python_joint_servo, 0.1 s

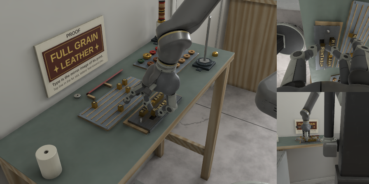R joints -45 22 11 121 -34 35 52, 375 384 50, 21 6 -98, 95 25 21, 11, tips 0 -19 175, 30 95 176, 0 15 178, -30 94 176. Torso joints 803. Base. Camera -170 885 631, 64 -51 -57, -64 -77 -3
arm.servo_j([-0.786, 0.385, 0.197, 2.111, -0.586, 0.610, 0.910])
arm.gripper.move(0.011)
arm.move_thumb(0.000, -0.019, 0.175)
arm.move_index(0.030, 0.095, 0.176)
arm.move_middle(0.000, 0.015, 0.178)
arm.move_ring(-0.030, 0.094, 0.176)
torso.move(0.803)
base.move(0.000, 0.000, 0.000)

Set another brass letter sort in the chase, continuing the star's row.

arm.servo_j([-0.791, 0.395, 0.192, 2.114, -0.590, 0.596, 0.924])
arm.gripper.move(0.000)
arm.move_thumb(0.000, -0.010, 0.172)
arm.move_index(0.030, 0.095, 0.177)
arm.move_middle(0.000, 0.001, 0.172)
